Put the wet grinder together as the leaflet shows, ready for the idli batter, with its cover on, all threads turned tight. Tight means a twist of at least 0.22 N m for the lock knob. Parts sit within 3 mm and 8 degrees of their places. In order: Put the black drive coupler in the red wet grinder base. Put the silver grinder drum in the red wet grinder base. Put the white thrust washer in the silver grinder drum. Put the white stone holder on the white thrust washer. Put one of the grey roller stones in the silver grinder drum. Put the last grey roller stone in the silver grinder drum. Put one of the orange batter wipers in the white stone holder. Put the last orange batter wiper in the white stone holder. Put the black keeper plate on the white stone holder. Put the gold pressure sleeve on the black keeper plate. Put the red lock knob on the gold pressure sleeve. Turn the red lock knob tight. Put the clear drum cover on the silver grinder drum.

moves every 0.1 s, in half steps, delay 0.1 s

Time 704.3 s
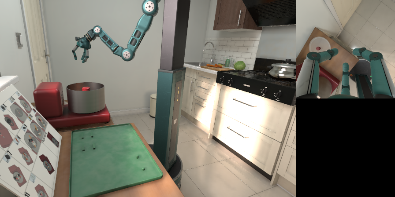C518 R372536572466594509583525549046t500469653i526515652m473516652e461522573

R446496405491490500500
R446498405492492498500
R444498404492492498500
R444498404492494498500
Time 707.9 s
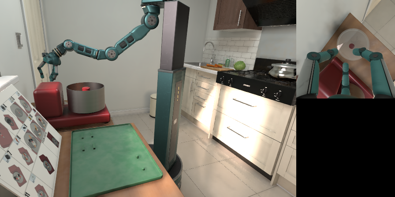C518 R343564521470595491580530553046t500469653i526515652m473516652e437524553

R500540500e500542500
R500540500e499542502
R500542500e500542500
R500542500e500542500
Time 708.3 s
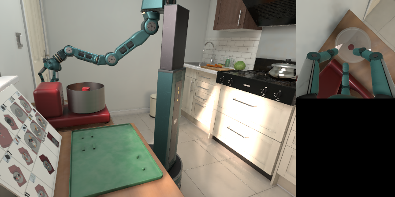C518 R343572521470595491580530553046t500469653i526515652m473516652e437533553

R500542500e500542500
R500540500e500542500
R500540500e500542500
R502538501e499542502
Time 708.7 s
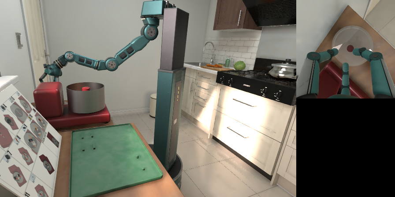C518 R343582521470595491580530553046t500469653i526515652m473516652e437541553

R502528501e497540501
R499516502e497526501
hold
R500500500
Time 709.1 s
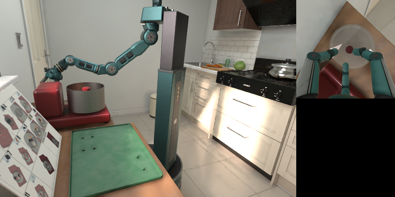C518 R342584522470595491580530553046t500469653i526515652m473516652e436547553

hold
hold
hold
R500516500
R499530502
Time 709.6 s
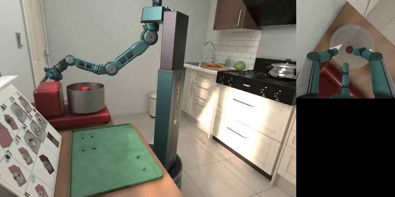C518 R343585521470595491580530553046t500469653i526515652m473516652e437547553

R497540501
R496540503498500499500
R497542501
R497542501
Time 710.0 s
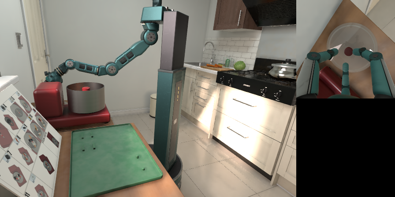C518 R342593522471595491580530552046t500469653i526515652m473516652e437547554

R500542500
R500538500
R500532500
R500522500
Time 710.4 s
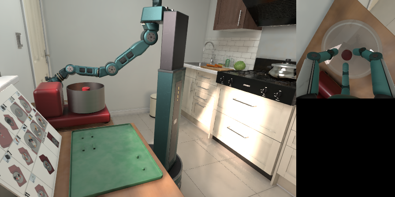C518 R342601522471595491580530552046t500469653i526515652m473516652e437547554

R502512501
R502506501
hold
hold
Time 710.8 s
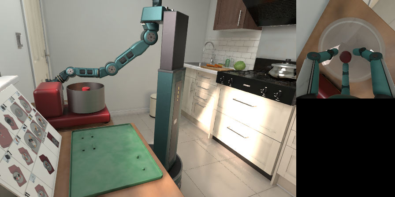C518 R342603522471595490580530552045t500469653i526515652m473515652e437547554

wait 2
Rt500505500i496498500m504498500
hold
Rt500506500i496498500m504498500
Rt500505500i496498500m504498500
Rt500505500i496498500m504498500
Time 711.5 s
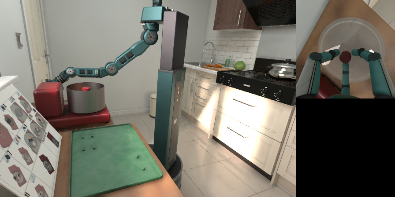C518 R342604522471595490580530552036t500474653i523513652m477513652e437547554

Rt500505500i496498500m504498500
Rt500500499i496498500m504498500
Rt500500499i500500499m501499500
Rt500510496i490494495m509495496
Rt500519492i480489489m519489489
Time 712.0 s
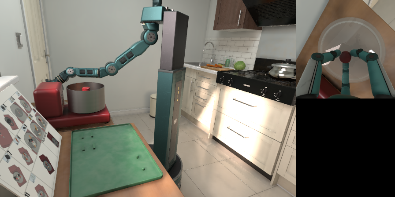C518 R342604522471595491580530552030t500476653i520512653m480511653e437547554

Rt500524489i473484484m526485484
Rt500522489i474485484m525485484
R500490500
R500478500
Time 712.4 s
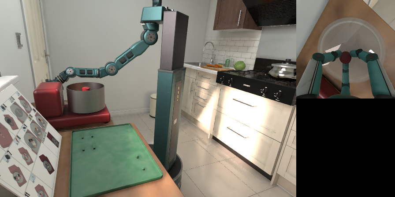C518 R342603522471595491580530553026t500479652i518511652m482511652e437547554

R500468500
R500464500
R500466500
R500474500
